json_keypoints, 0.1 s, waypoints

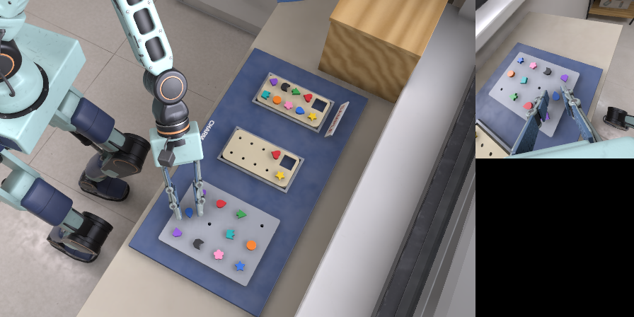R 467 -89 49, 32 -50 -81, -85 -53 -1, 32. Camera 672 -401 1098, -13 39 -91, 94 35 2
{"arm": {"points": [428.7, -29.7, 145.9, 488.5, -75.7, 49.1, 444.6, -103.0, 48.8]}}

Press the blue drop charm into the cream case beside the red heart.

{"arm": {"points": [429.5, -29.8, 145.6, 489.0, -75.0, 48.3, 445.3, -102.7, 48.2]}}
